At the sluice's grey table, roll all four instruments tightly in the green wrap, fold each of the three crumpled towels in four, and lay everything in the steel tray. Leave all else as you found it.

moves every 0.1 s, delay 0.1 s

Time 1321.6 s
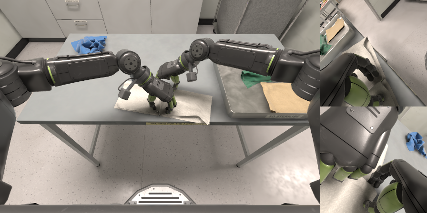C555 R509625359500600500402500521031t515521625i524567626m506567625r490540566l479539560e589558309 L503624334500600500402500520034t515481624i524430625m506433625r490460566l479461560e415563308 E500555

Rt500506500i500494500m500495500 Li500504500m500505500
Rt501506500i500494500m500495500 Li500504500m500505500
Rt501506500i500494500m500495500 Li500504500m500505500
Rt500506500i500494500m500495500 Li500504500m500505500
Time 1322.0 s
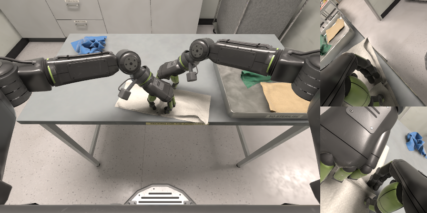C555 R509625359500600500402500521019t515526625i524560626m506560625r490540566l479539560e589558309 L504624334500600500402500520030t515482624i524435625m506438625r490460566l479461560e415563308 E500555

Rt500506500i500494500m500495500 Li500504500m500505500
Rt500507500i500493500m500495500 Li500504500m500505500
Rt500507500i500493499m500495500 Li500504500m500505500
Rt500508499i499492498m500495500 Li500504500m500505500
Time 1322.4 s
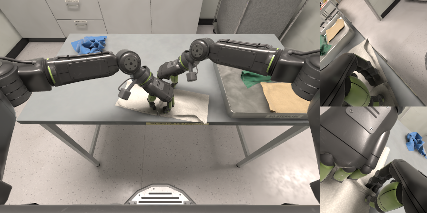C555 R509625359500600500402500521009t515531625i524555627m506555626r490540566l479539560e589558309 L504624334500600500402500520024t514482624i524440625m506444625r490460566l479461560e415563308 E500555

Rt500505499m500494499 Li500504500m500506499
Rm500494499 Li500504500m500506499
Rt501516495i498493497m500494496r500500499l500500499 Li500504500m500505500
Rt502527491i496489496m499491494r500500497l501500497 Li500504500
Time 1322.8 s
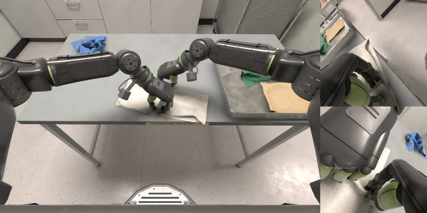C555 R509624359499600500402499521003t515532626i524550626m506551626r490540566l479539560e589558309 L504624334500600500402500520019t514482624i524445625m507451625r490460566l479461560e415563308 E500555

Rt503534485i495485493m498487491 Li500504500
Rt503533486r500500497 Li500505500
Rm498488493r500500497l501500498 Li500505499
Rl500500498 Lt501489499i499502499m499503498
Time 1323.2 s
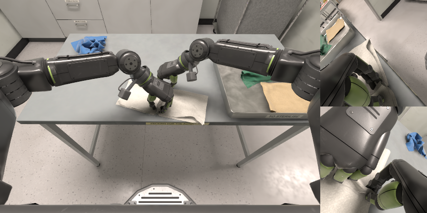C555 R509624359499600500402499521000t515535625i523551626m507550625r490540563l479539557e589558309 L504624334500600500402500520016t514483624i524450625m506453625r490460566l479461560e415563308 E500555

Rr500500497l500500498 Lt502477496i497506497m499508496r500500497l500499498
Rm496488493r500500497l500500498 Lt503468492i496509496m498512493l501500497
Rl500501498 Lt503471491i497511495m498511493r500500497
Rr500501498l500501498 Lt503474491i497511495r500500497l501499497
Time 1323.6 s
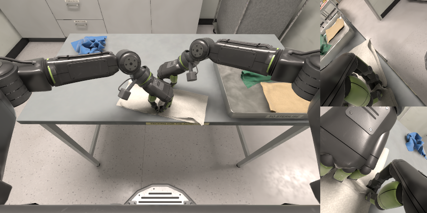C555 R509624359499600501402499521000t516535625i523551626m508550625r490540560l479539554e590558309 L503624334500600500402500520001t515471623i522454624m507456624r490460564l479461558e415563308 E500555

Rr500501498l500501498 Lt503474491r500500497l501500497
Lt503473490r500500497
Rr500501499l500501499 Li496511495r500500497l500500498
Rl500501499 Ll500500498
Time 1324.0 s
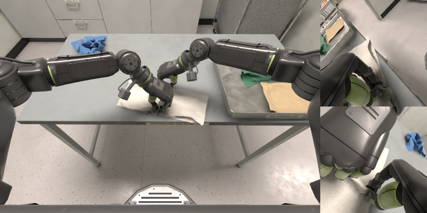C555 R509624359499600501402499521000t516535625i523551626m508550625r490540557l478541552e590558309 L503624334500600500402500520000t515470623i523455624m506456624r490460561l479461555e415563308 E500555

Rr499502499 Li496512494r500499497l500499498
Lt504473490l500499498
hold
Rr500501499 Lt503472490r500499499l500499499
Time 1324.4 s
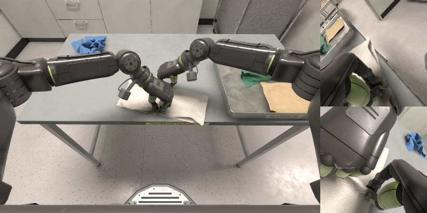C555 R509624359499600501402499521000t516535625i523551626m508550625r490542556l478542551e590558309 L503624334500600500402500520000t515470624i523455624m506456624r490460558l479460552e415563308 E500555

Li495510495l500499499
Lr500499499
Lr500499499
Lr499498499
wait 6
R501495499 L500495499
R500489499e501492500 L500489499
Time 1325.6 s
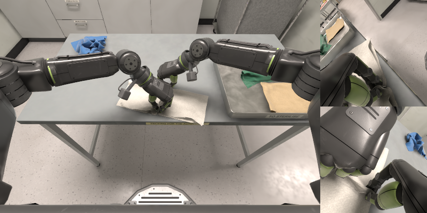C555 R509624359499600501402499521000t516535625i523551626m508550625r490543556l478542551e590558309 L503624334500600500402500520000t515470624i524455624m506456624r490457556l478459551e415563308 E500555

R500486499e500490501 L500484499
R500484498 L499484498
R500483498 L499484498
R500484499 L500485499
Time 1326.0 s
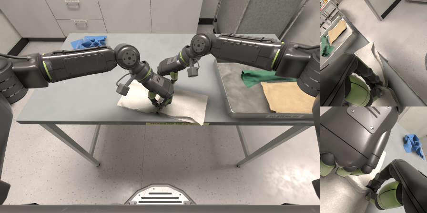C555 R509619358500600500402500521000t515535625i523551626m508549625r490543556l478542551e590554309 L503619334500600500402500520000t515470624i524455624m506456624r490457556l478459551e414560308 E500555

R500484499 L501485499
R500486499 L500486499
R500491499 L500490499
R499496499
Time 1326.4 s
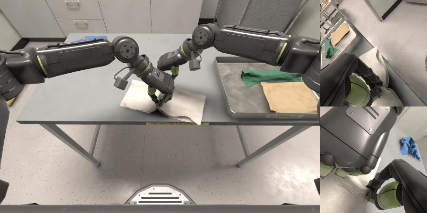C555 R509613358500600500402500521000t515535625i523551626m508549625r490543556l478542551e591552308 L503613334500600500402500520000t515470624i524455624m506456624r490457556l478459551e414557308 E500555

hold
hold
hold
R500496499 L500497499
R500493499 L500493499e501494501
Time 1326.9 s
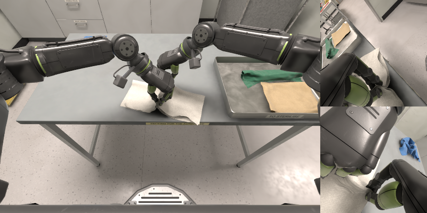C555 R509612358500600500402500521000t515535625i523551626m508549625r490543556l478542551e591551308 L503612334500600500402500520000t515470624i524455624m506456624r490457556l478459551e414557308 E500555

R500487499 L500486500
R500482499 L500482500
R500477500e499487500 L500477500
R500474500 L500475500
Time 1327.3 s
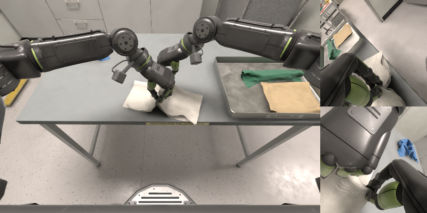C555 R509607359500600500402500521000t515535625i523551626m508549625r490543556l478542551e591549308 L503607334500600500402500520000t515470624i524455624m506456624r490457556l478459551e414554308 E500555

R500473500500499500500 L500473500
R500472501 L501473501
R499471502500497500500 L502471502499498500500
R499471503500496500500 L503471503500496500500e504482501
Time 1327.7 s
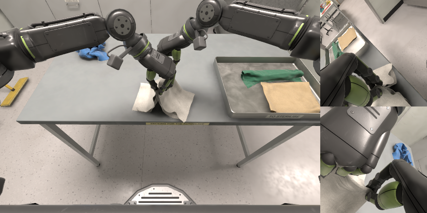C555 R509596359500600501402500520000t515535625i523551626m508549625r490543556l478542551e591544308 L504596335500600500402500520000t515470624i524455624m506456624r490457556l478459551e414549309 E500555

R499470505500495500500 L504470504500494500500
R499469505500494500500 L505470505500493500500
R498469505500493500500e485487504 L506470505500493500500
R498469506500493500500 L506470505500494500500
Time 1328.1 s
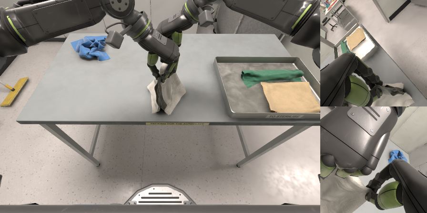C555 R509584362499600500401499513000t516535625i523551626m508549625r490543556l478542551e587540309 L505583337500600500401500512000t515470624i524455624m506456624r490457556l478459551e416542309 E500555

R498472505500493500500 L505473504500494500500
R499477504500494500500 L504477504500494500500
R500484502500496500500 L503484502501496500500
R500489501 L502490501
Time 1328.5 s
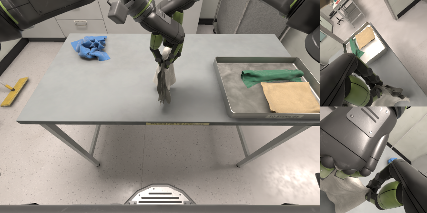C555 R508572365499600500400499503000t516535625i523551626m508549625r490543556l478542551e581535311 L508572339500600500400501502000t515470624i524455624m506456624r490457556l478459551e418535309 E500555

R500494500 L501494500500499500500
hold
hold
hold
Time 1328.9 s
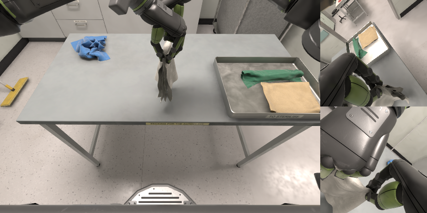C555 R508569365499600500400499501000t516535625i523551626m508549625r490543556l478542551e579534311 L508569340500600500400500500000t515470624i524455624m506456624r490457556l478459551e419534309 E500555

hold
hold
hold
hold
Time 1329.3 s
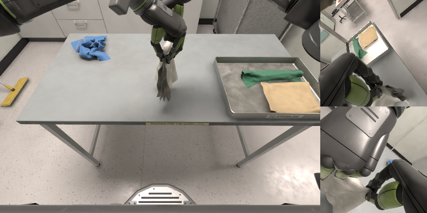C555 R508569365499600500400499501000t516535625i523551626m508549625r490543556l478542551e579534311 L508569340500600500400500501000t515470624i524455624m506456624r490457556l478459551e419534309 E500555

hold
hold
hold
hold
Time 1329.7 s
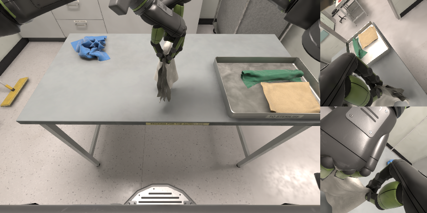C555 R508569365499600500400499501000t516535625i523551626m508549625r490543556l478542551e579534311 L508570340500600500400500501000t515470624i524455624m506456624r490457556l478459551e419534309 E500555

hold
hold
hold
hold
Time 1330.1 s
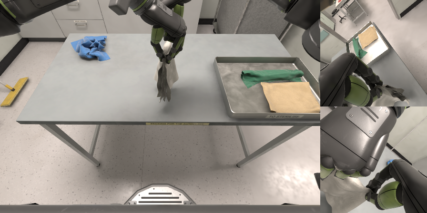C555 R508569365499600500400499501000t516535625i523551626m508549625r490543556l478542551e579534311 L508570340500600500400500501000t515470624i524455624m506456624r490457556l478459551e419534309 E500555

hold
hold
hold
hold
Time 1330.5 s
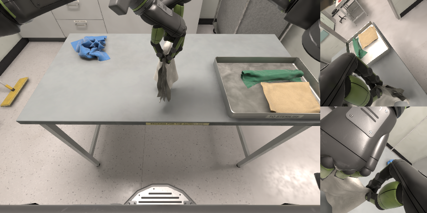C555 R508569365499600500400499501000t516535625i523551626m508549625r490543556l478542551e579534311 L508570340500600500400500501000t515470624i524455624m506456624r490457556l478459551e419534309 E500555

B500499500
B500491500
B500478500
B500464499
B500454499
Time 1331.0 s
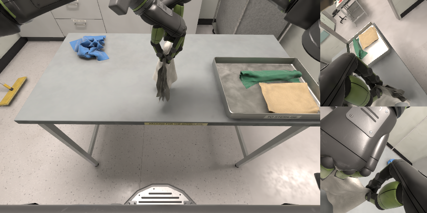C555 R509569365500600500400500501000t516535625i523551626m508549625r490543556l478542551e582534311 L509569340501600500400501500000t515470624i524455624m506456624r490457556l478459551e421534309 E500555

B500447499
B500445499
B500450499
B499458499
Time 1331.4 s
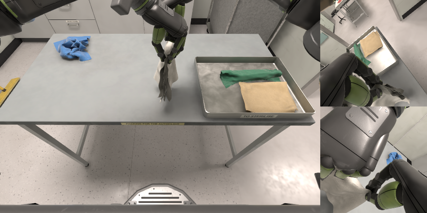C555 R508570365499600500400499501000t516535625i523551626m508549625r490543556l478542551e579534311 L509570340500600500400500501000t515470624i524455624m506456624r490457556l478459551e418534309 E500555

B499469499
B500482499
hold
hold
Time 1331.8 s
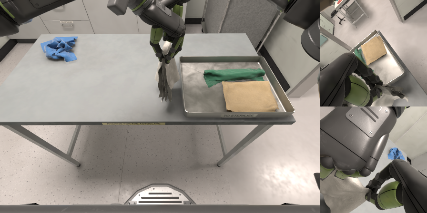C555 R507569365499600500400499501000t516535625i523551626m508549625r490543556l478542551e577534311 L507569340500600500400500501000t515470624i524455624m506456624r490457556l478459551e416534309 E500555

hold
hold
hold
hold
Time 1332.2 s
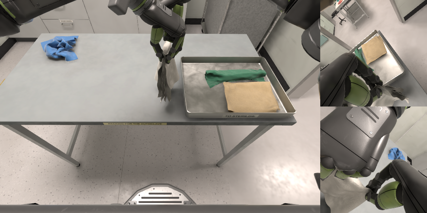C555 R508569365500600500400500501000t516535625i523551626m508549625r490543556l478542551e580534311 L508570340501600500400501500000t515470624i524455624m506456624r490457556l478459551e420534309 E500555

hold
hold
hold
hold
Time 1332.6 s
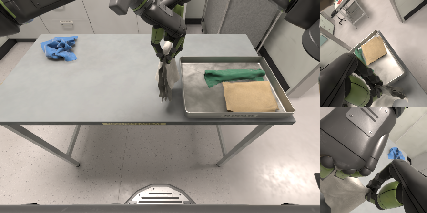C555 R508569365499600500400499501000t516535625i523551626m508549625r490543556l478542551e579534311 L508570340500600500400500501000t515470624i524455624m506456624r490457556l478459551e419534309 E500555

R499499498 L499499498 B500499500
R498499497 L498499497 B501498500
R497499497 L497499497 B502496500
R495499497 L495499497 B503495500
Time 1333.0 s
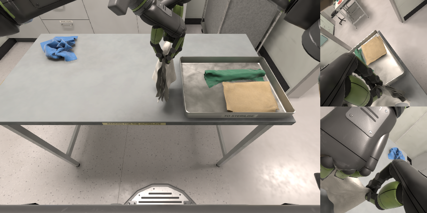C555 R508570365499600500400499501000t516535625i523551626m508549625r490543556l478542551e580534311 L508569340501600500400501501000t515470624i524455624m506456624r490457556l478459551e418534309 E500555

R494499496 L494499497 B503494500
R493499495 L493499496 B503493500
R492498495 L492499494 B504492500
R491498494 L491499494 B504491500
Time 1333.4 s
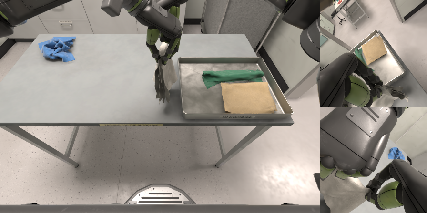C555 R505570364499600500400499501000t516535625i523551626m508549625r490543556l478542551e579534311 L505570339501600500400501501000t515470624i524455624m506456624r490457556l478459551e416534307 E500555

R490499494 L490499494 B505490500
R489499494 L489499494 B505489500
R489499493 L488499494 B506488500
R488499493 L488499493 B506487500
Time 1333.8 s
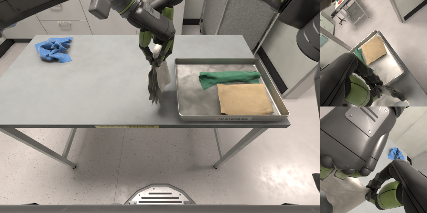C555 R500569362499600500400499501000t516535625i523551626m508549625r490543556l478542551e577534312 L501569336501600500400501500000t515470624i524455624m506456624r490457556l478459551e411535306 E500555

R487499493 L487499492 B506486500
R487499492 L487499492 B506486500
R486498491 L486499492e488499492 B507486500
R485498492 L485499492 B507486500
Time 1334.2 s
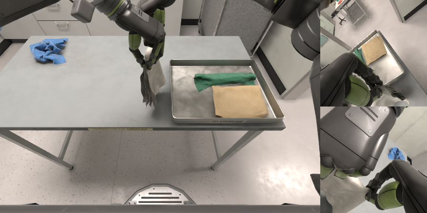C555 R495570359499600500400499501000t516535625i523551626m508549625r490543556l478542551e574533312 L495570334501600500400501501000t515470624i524455624m506456624r490457556l478459551e406536302 E500555

R485499492e491496501 L485499493 B507485500
R485500492e492496500 L486499492 B507485500
R486499492 L486498492 B507485500
R486499492 L485499492 B507485500
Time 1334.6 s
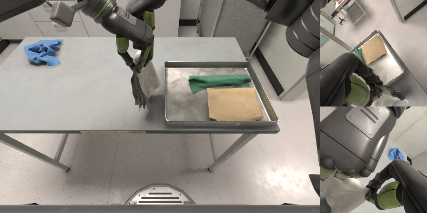C555 R488570356499600500400499501000t516535625i523551626m508549625r490543556l478542551e571532313 L488570331501600500400501500000t515470624i524455624m506456624r490457556l478459551e400536298 E500555

R485498491 L485499492 B507484500
R486499492 L486499492 B507485500
R487499492 L487499492 B507486500
R487499492 L487499492 B506486500
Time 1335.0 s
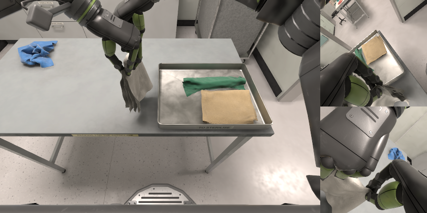C555 R481570353499600500400499501000t516535625i523551626m508549625r490543556l478542551e567531313 L481570328501600500400501500000t515470624i524455624m506456624r490457556l478459551e395538294 E500555

R487498493 L487499493 B506486500
R488498493 L489499493 B506487500
R490499493 L490499493 B506489500
R490500494 L490499494 B505489500
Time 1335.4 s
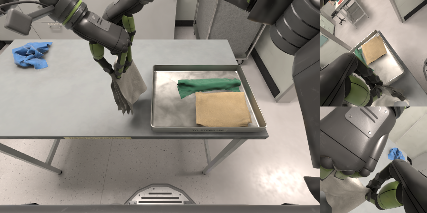C555 R475569350499600500400499501000t516535625i523551626m508549625r490543556l478542551e563531313 L476570325501600500400501500000t515470624i524455624m506456624r490457556l478459551e390539290 E500555

R490499494e492496499 L490499495 B504490500
R492498494 L492499495 B504491500
R494498495 L493498494e495498493 B504492500
R494499496 L494499495 B504493500
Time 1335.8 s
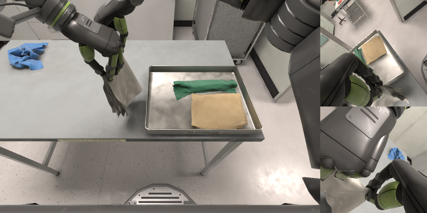C555 R471569348500600500400500501000t516535625i523551626m508549625r490543556l478542551e561529313 L472570323501600500400501501000t515470624i524455624m506456624r490457556l478459551e387540286 E500555

R495499497 L495499497 B503494500
R496499497 L496499498 B502495500
R498499497 L498499497 B501496500
L499499497
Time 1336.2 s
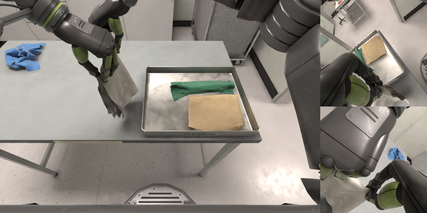C555 R468569347499600500400499501000t516535625i523551626m508549625r490543556l478542551e558529313 L468569322501600500400501501000t515470624i524455624m506456624r490457556l478459551e385539284 E500555

R500498497
R500499498
hold
hold
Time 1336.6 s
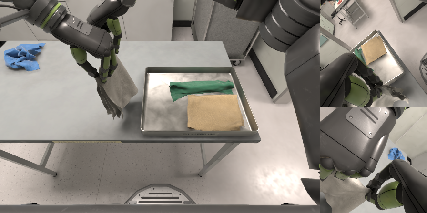C555 R468569347499600500400499501000t516535625i523551626m508549625r490543556l478542551e558529313 L468569321501600500400501501000t515470624i524455624m506456624r490457556l478459551e385540283 E500555

hold
hold
hold
hold
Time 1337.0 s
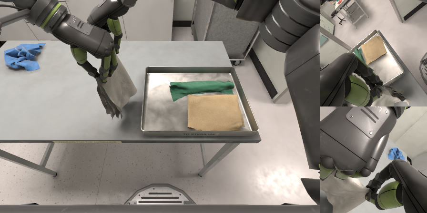C555 R468569347499600500400499501000t516535625i523551626m508549625r490543556l478542551e558529313 L468569322501600500400501501000t515470624i524455624m506456624r490457556l478459551e385540283 E500555

hold
hold
hold
hold
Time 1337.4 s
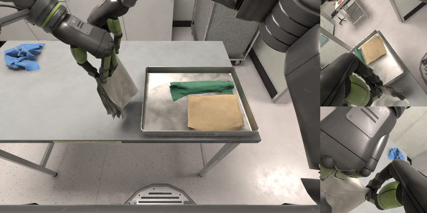C555 R468569347499600500400499501000t516535625i523551626m508549625r490543556l478542551e558529313 L468569322501600500400501501000t515470624i524455624m506456624r490457556l478459551e385540283 E500555

hold
R502500499500500502500 L502500499500500502500
R504502499500500504500 L504502499500500504500
R506505499500500508500 L507505499500500508500
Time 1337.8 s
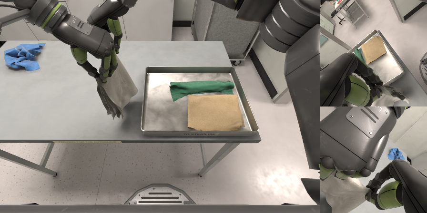C555 R468570347498600500400498501000t516535625i523551626m508549625r490543556l478542551e559530313 L468570322500600500400500501000t515470624i524455624m506456624r490457556l478459551e385539284 E500555

R508507499500500511500 L509508499500500511500
R511509500500499513500 L511510499501500513500
R513511500500499514500 L512510499501500514500
R515511500500500513500 L516510499501500513500
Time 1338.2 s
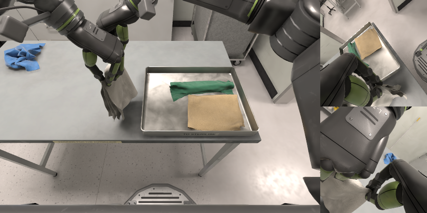C555 R470573347484599500401484501000t516535625i523551626m508549625r490543556l478542551e568537314 L470573322485599500401485501000t515470624i524455624m506456624r490457556l478459551e391536290 E500555

R518510499501500511500 L519509500500499511500
R521508499500500509500e527518494 L521508500500499508500
R524507500500500507500e524516494 L523507499500500507500
R524506500500500506500 L524506499500500506500
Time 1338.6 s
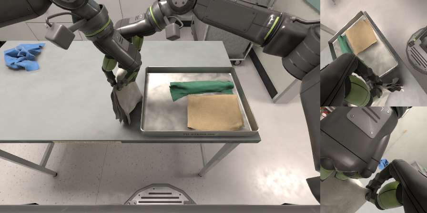C555 R476577347467594500406467500000t516536625i523551626m508550625r490543556l478542551e581547312 L477577322469595500405469500000t515469624i524455624m506456624r490457556l478459551e401532298 E500555

R524507500500500506500 L525506500501500506500
R524508500500499505500 L524508499501500505500e529494514
R524508499500499503500 L524508499500500503500e527496512
R523509499500500502500 L522508499500500502500
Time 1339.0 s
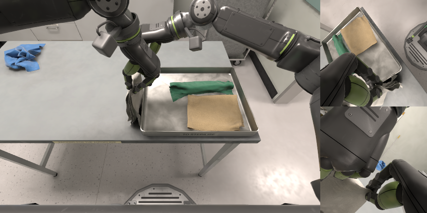C555 R486581347459591500409459500000t516536625i523551626m508550625r490543556l478542551e590555309 L487581322460592500408460500000t515469624i524455624m506456624r490457556l478459551e413530305 E500555

R521510499 L521509499
R521510499 L521510499
R521510499e514505491 L521511499
R521511499e513505491 L521511499
